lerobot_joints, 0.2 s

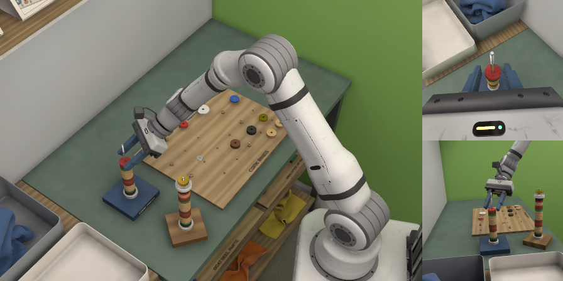R joints 29 37 107 83 42 46, 656 -159 984, 64 40 -66, 57 -82 5, 43. Torso joints 546. Base. Camera 242 740 2175, 13 -64 -76, -98 -20 0
{"j1.pos": 28.7, "j2.pos": 37.3, "j3.pos": 107.3, "j4.pos": 82.7, "j5.pos": 41.6, "j6.pos": 45.6, "grip.pos": 39, "t1.pos": 545.9, "forward.pos": 0.0, "left.pos": 0.0, "turn_left.pos": 0.0}

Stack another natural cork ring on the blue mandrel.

{"j1.pos": 30.2, "j2.pos": 36.6, "j3.pos": 108.5, "j4.pos": 82.2, "j5.pos": 42.4, "j6.pos": 44.7, "grip.pos": 39, "t1.pos": 545.9, "forward.pos": 0.0, "left.pos": 0.0, "turn_left.pos": 0.0}
